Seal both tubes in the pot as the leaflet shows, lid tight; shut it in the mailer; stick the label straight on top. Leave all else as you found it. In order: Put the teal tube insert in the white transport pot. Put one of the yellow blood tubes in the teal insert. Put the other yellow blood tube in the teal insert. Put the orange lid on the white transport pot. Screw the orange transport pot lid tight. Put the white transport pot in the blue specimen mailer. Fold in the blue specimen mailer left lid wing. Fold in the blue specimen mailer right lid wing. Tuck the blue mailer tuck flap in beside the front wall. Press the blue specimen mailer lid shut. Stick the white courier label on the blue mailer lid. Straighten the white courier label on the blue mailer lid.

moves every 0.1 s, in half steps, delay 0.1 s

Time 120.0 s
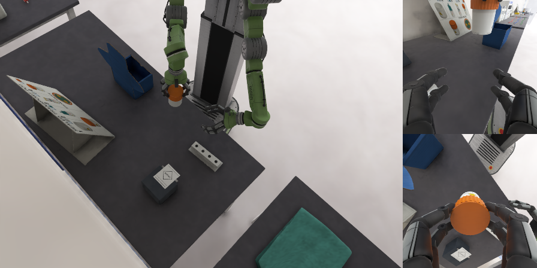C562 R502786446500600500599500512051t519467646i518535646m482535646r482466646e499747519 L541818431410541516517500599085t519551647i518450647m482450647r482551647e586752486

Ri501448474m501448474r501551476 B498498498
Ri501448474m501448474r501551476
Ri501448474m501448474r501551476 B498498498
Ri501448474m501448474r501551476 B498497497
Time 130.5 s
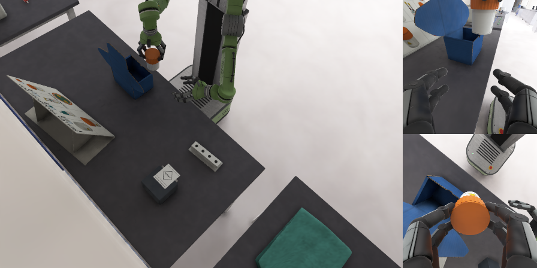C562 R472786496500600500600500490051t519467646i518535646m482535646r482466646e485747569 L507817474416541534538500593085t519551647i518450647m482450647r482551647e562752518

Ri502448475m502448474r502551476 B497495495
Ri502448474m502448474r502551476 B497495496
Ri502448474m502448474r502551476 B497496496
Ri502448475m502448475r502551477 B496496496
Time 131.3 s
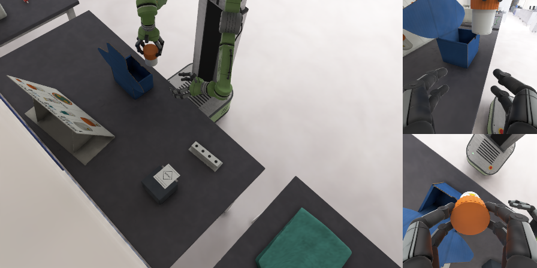C562 R469786503500600500599500488051t519467646i518535646m482535646r482466646e484747575 L503817479416541537540500592085t519551647i518450647m482450647r482551647e560752522

Ri502448474m502448474r502551476 B498497498
Ri502448474m502448474r502551476 B499498498
Ri502448475m502448475r502551477 B499499498
Ri502448475m502448474r502551476 B499499499
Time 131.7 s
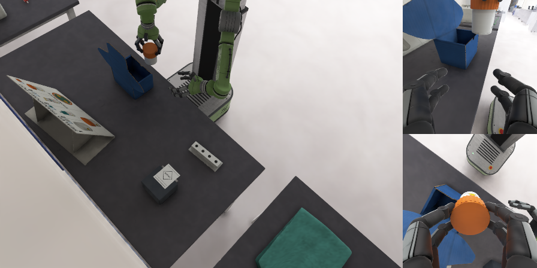C562 R469786505500600500599500487051t519467646i518535646m482535646r482466646e484747576 L502817481417541537541500591085t519551647i518450647m482450647r482551647e560752523

Ri502448475m502448474r502551476
Ri502448475m502448474r502551476
Ri502448474m502448474r502551476
Ri502448474m502448474r502551476
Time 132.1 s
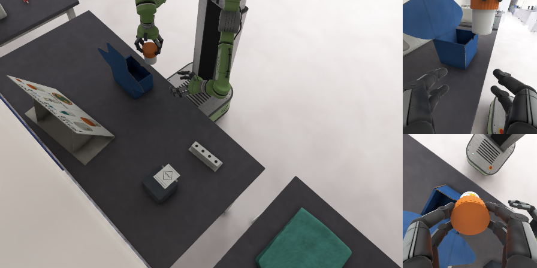C562 R468786505500600500599500487051t519467646i518535646m482535646r482466646e484747577 L502817481417541537541500591085t519551647i518450647m482450647r482551647e559752524

Ri502448475m502448474r502551476
Ri502448475m502448474r502551476
Ri502448475m502448474r502551476
Ri502448474m502448474r502551476
Ri502448474m502448474r502551476
Ri502448475m502448474r502551476
Ri502448475m502448474r502551476
Ri502448475m502448474r502551476 Lt500499500e501512506
R492498498500508500500i502448474m502448474r502551476 L498494500492504500500t500493500i500505500m500506500r500495500
R477500493500520500500i502448474m502448474r502551476 L495488497479510503500t500488500i500511500m500511500r500489500
R464500488500530500500i502448475m502448474r502551476 L489482493468516505500i500511500m500511500r500489500
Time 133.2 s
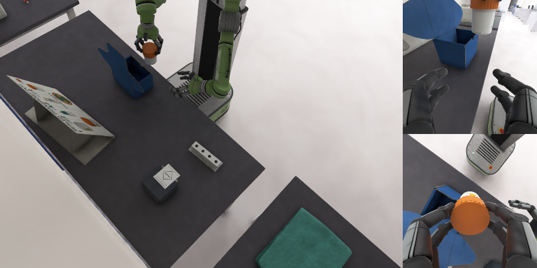C562 R468786505500600500599500485051t519467646i518535646m482535646r482466646e483747576 L502817481417542537542501591082t519549647i518450647m482451647r482550647e559754525

R460504485500534500500i502448475m502448474r502551476 L487484493466518505500t500494500i500511500m500512500r500489500
R458502484500536500500i502448475m502448474r502551476 L488482491466518505500t500495500i500512500m500512500r500488500
R456502484500536500500i502448475m502448474r502551476 L490480492464518504500t500491500i500511500m500510500r500489500
R456500484498536502500i502448475m502448474r502551476 L489480493464520504500t500494500i500505500m500505500r500495500
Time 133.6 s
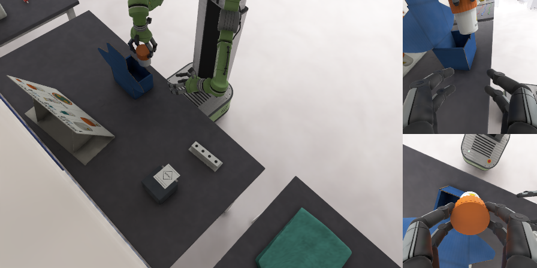C562 R461786502500600500594500466051t519467646i518535646m482535646r482466646e480747572 L500815479420547537550520584060t519538647i518463647m482463647r482538647e559753526

R459500483498536502500i502448475m502448474r502551476 L489480493466520505500t500495500i500504500m500503500r500496500
R460504485498536502500i502448475m502448474r502551476 L489480493466522505500t500496499i500506499m500506499r500494499
R466510488500536500500i502448475m502448474r502551476 L490480492466522505500t500488497i500518495m500518495r500482495
R474526490500528500500i502448475m502448474r502551476 L488482491466524505500t500495499i500506499m500506499r500494499
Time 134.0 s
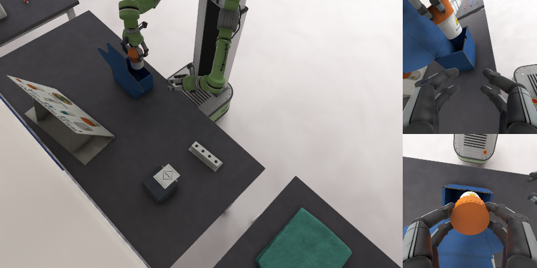C562 R451787497500600500580500440051t519467646i518535646m482535646r482466646e476748567 L498811477424554535561544566042t519530647i518472647m482472647r482528647e558753527

R481546492i502448475m502448474r502551476 L487482493468524505500t500502501i500495501m500495501r500505501
R488566497i502448475m502448474r502551476 L489480493469524503500
R496576501i502448475m502448474r502551476 L489480493469524503500t500503501
R500582502i502448475m502448474r502551476 L489480493469524503500
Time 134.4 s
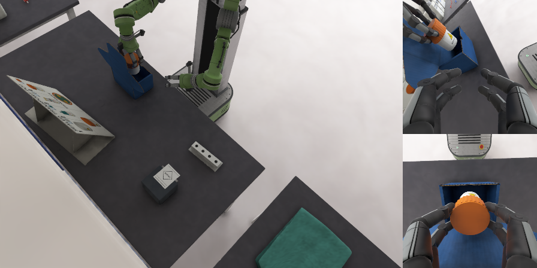C562 R447797495500600501572500430051t519467646i518535646m482535646r482466646e474751565 L495807475428560535569558542037t519527647i518475646m482475646r482526646e558753527

R500584502i502448475m502448474r502551476 L489482493469524503500
R500572502i502448475m502448474r502551476 L488482491469526503500
R500556502i502448475m502448474r502551476 L488482491470526504500
R500538502i502448475m502448474r502551476 L490480492470526504500
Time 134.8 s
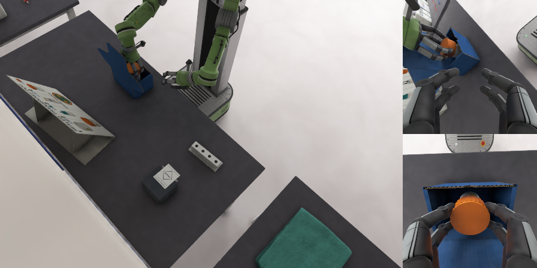C562 R446813495500600501572500430051t519467646i518535646m482535646r482466646e474756566 L493804473433566533573566515040t519528647i518472646m482473646r482528646e557753526

R502530502i502448475m502448474r502551476 L491482494473526502500
R502518502i502448475m502448474r502551476 L493486496481518502500
Ri502448475m502448474r502551476 L496494501492508500500
Ri502448475m502448474r502551476 L500498502
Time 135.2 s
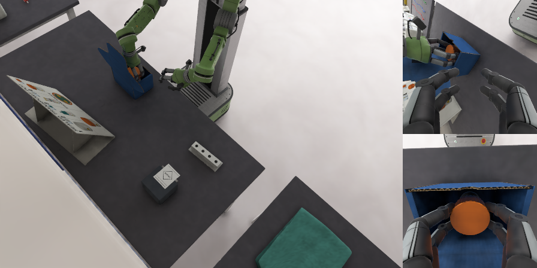C562 R446821494500600500572500430051t519467646i518535646m482535646r482466646e474757566 L491801470437571531572568491040t519528647i518472647m482473646r482528646e555753524

Ri502448475m502448474r502551476
Rt499535485i502450476m502450476r502549478
Rt499518495i501473493m501473493r501526493 L496492501493506503500
Rt500499500i500500501m500500501r500500501 L488480497484514507500
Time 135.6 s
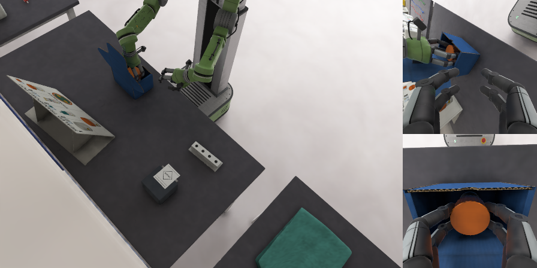C562 R446821494500600500572500431051t519467646i518535646m482535646r482466646e474757567 L491801470437571531572568490040t519528647i518472647m482473646r482528646e555753524

Ri500501500m500501500r500499500 L481470494476522507500
Rt500499500i500501500m500501500r500499500 L477466491472528506500
Rt500499500i500501500m500501500r500499500 L476464490466532505500
R500500502t500498500i500502500m500502500r500498500 L474458490462536504500
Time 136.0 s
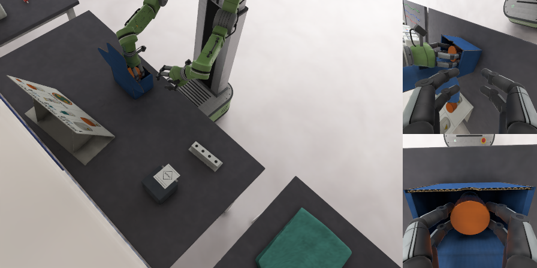C562 R446820494500600500572500431056t519464646i518537647m482538647r482463646e474757567 L488797469438573529568568473040t519528647i518472647m482473646r482528646e554752523

R500488502t500493500i500506500m500506500r500494500 L473458494461540501500
R502468502t499493501m500505500r500494500 L470460495462542497500
R500446502t499496501i500503500m500503500r500496500 L470464497464544494500
R501434504500498502500r500499500 L468464495464544494500
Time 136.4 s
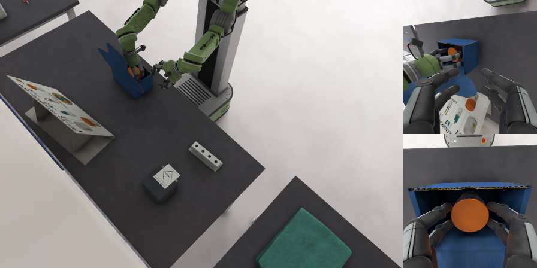C562 R446818494500600500572500431067t519458646i518542647m482542647r482459646e474757567 L482788466446580525553555435040t519528647i518472647m482473646r482528646e551750519

R496422516502488511500 L467464493464546494500
R493414531507470522500 L465466492466546494500
R484410542510458527500 L461466491468546497500
R475410546513452523500 L459470489467546501500
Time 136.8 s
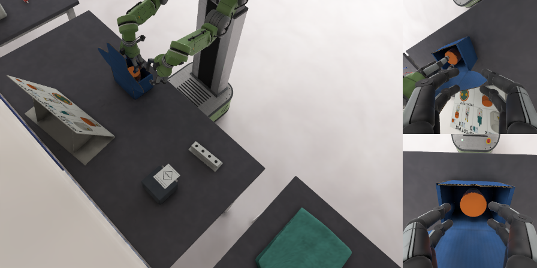C562 R445803497492600500578506438069t518457647i518542647m482543647r482457646e476755568 L476782464457588520529534411040t519528647i518472647m482473646r482528646e544747514

R457416544512446511500 L458474488469548501500
R440422540511440496500 L458480488471550500500
R427434533507432485500 L459484491474550498500
R422448526503426478500 L461490491476550497500
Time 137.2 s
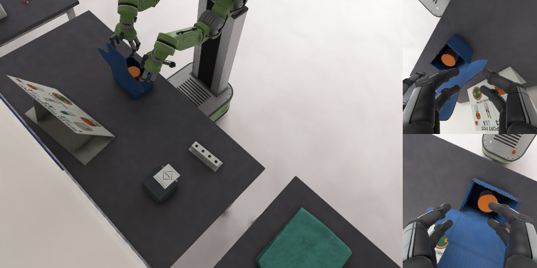C562 R437785505483599501594517472069t518457647i518542647m482543647r482457646e475749572 L467777461463592515495514401040t519528647i518472647m482473646r482528646e536745509

R427464516495424476500 L466498496479552495500
R430476509489422477500 L471506502483554492500
R436490500484422480500 L477512503488550491500
R445504488481422483500 L481512504490546492500
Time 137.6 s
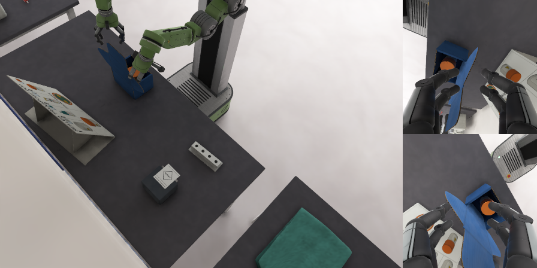C562 R422777508501600494597501525069t518457647i518542647m482543647r482457646e464740572 L460777460472595514459501409040t519528647i518472647m482473646r482528646e528742505

R459514481480432489500 L485512505492540492500
R472518479481446494500 L488512508495534493500
R485514484488466497500 L495508505497522495500
R495506493494484501500 L501502504498510498500
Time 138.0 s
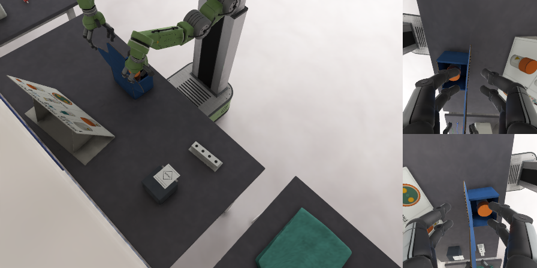C562 R413780504515598486574498567069t518457647i518542647m482543647r482457646e454736569 L456780460482597516434500425040t519528647i518472647m482473646r482528646e522739502

L503498503
hold
R503498503
hold
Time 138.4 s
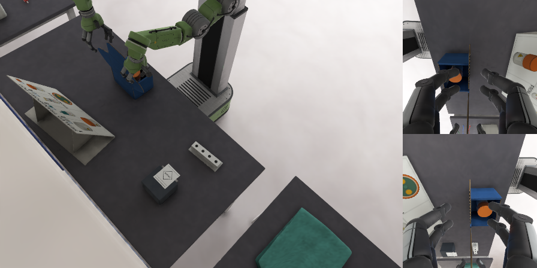C562 R412780503517597484569500572069t518457647i518542647m482543647r482457646e453736569 L456780461484597516430500428040t519528647i518472647m482473646r482528646e521739502

R502502500t500503500i500497500m500497500r500504500 L500502502t500496500i500503500m500503500r500497500
R506514499t500505500i500495500m500495500r500505500 L499514504t500495500i500505500m500505500r500495500
R511526496t500505500m500495500r500505500 L499526506498500500500t500495500
R512534494t500505500i500495500m500495500r500505500 L498536508t500495500i500505500m500505500r500495500
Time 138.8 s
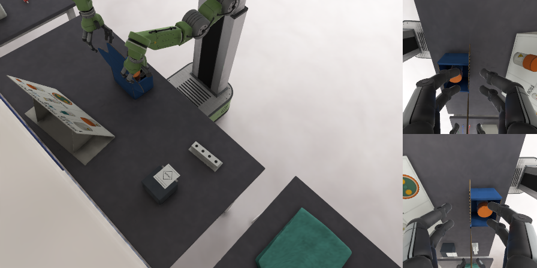C562 R413782503516597484569500572064t518460647i518540647m482540647r482460646e454737569 L456781461484597516431500428034t519525647i518475646m482475646r482526646e521740502

R510534494t500505500i500495500m500495500r500505500 L496536507t500495500i500505500m500505500r500495500
R509534496t500505500i500495500m500495500r500505500 L496536507t500495500i500505500m500505500r500495500
R507530497t500505500i500495500m500495500r500505500 L496528507t500495500i500505500m500505500r500495500
R504518499t500506500i500495500m500495500r500505500 L499516506t500495500i500505500m500505500r500495500
